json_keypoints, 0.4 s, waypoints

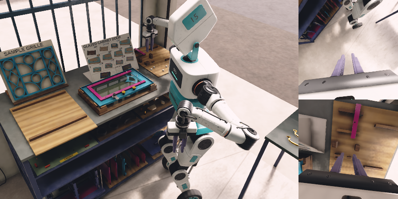R 99 -728 114, 0 2 -100, -90 -43 -1, 36. L 260 420 168, 0 0 -100, -98 22 0, 27. Base. Camera 652 1183 1123, -23 -76 -61, -97 26 4
{"right": {"points": [98.1, -730.8, 234.4, 123.7, -716.6, 114.7, 73.3, -740.3, 114.0]}, "left": {"points": [260.7, 420.0, 287.7, 237.4, 424.7, 167.8, 283.4, 414.4, 167.7]}, "base": [0.0, 0.0, 0.000]}

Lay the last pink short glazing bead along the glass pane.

{"right": {"points": [125.9, -811.7, 200.0, 151.5, -799.6, 80.0, 101.0, -823.4, 79.9]}, "left": {"points": [260.8, 419.9, 287.9, 237.5, 424.7, 167.9, 283.5, 414.5, 167.8]}}
